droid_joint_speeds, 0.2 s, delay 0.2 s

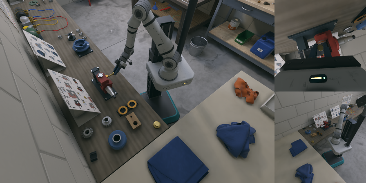R joints 131 32 136 101 53 32, -86 -430 114, 41 -72 -56, 91 32 25, 21. Torso joints 503. Base. Camera 750 -461 1059, -53 14 -84, 29 96 -2

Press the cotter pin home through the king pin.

[-0.16, 0.03, -0.11, 0.10, -0.05, 0.09, 0.91, 0.000, 0.000, 0.000, 0.00]
